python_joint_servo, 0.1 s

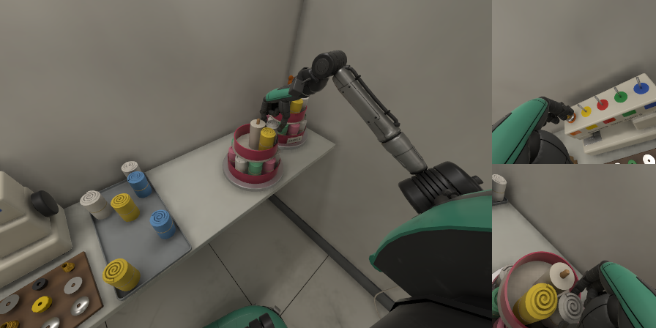R joints 41 55 -14 101 67 -80 -7, 544 -324 188, 0 -2 -100, 89 45 0, 23, tips 15 20 125, 15 72 126, 6 43 70, -10 41 61, -21 40 56. L joints 113 105 -71 133 79 -97 54, 352 418 340, 1 0 -100, -86 -51 -1, 96, tips 15 12 123, 21 -106 124, 4 -106 125, -13 -107 122, -28 -104 102. Torso joints 239. Base. Head -24 39. Camera 134 -35 512, 62 -32 -72, -40 -91 5
right.servo_j([0.709, 0.958, -0.243, 1.768, 1.169, -1.402, -0.124])
right.gripper.move(0.023)
right.move_thumb(0.015, 0.020, 0.125)
right.move_index(0.015, 0.072, 0.126)
right.move_middle(0.006, 0.043, 0.070)
right.move_ring(-0.010, 0.041, 0.061)
right.move_little(-0.021, 0.040, 0.056)
left.servo_j([1.978, 1.834, -1.237, 2.326, 1.380, -1.691, 0.938])
left.gripper.move(0.096)
left.move_thumb(0.015, 0.012, 0.123)
left.move_index(0.021, -0.106, 0.124)
left.move_middle(0.004, -0.106, 0.125)
left.move_ring(-0.013, -0.107, 0.122)
left.move_little(-0.028, -0.104, 0.102)
torso.move(0.239)
base.move(0.000, 0.000, 0.000)
head.move(-0.417, 0.681)

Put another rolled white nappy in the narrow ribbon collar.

right.servo_j([0.702, 0.957, -0.244, 1.766, 1.167, -1.397, -0.126])
right.gripper.move(0.021)
right.move_ring(-0.011, 0.041, 0.061)
left.servo_j([1.978, 1.833, -1.237, 2.325, 1.380, -1.692, 0.939])
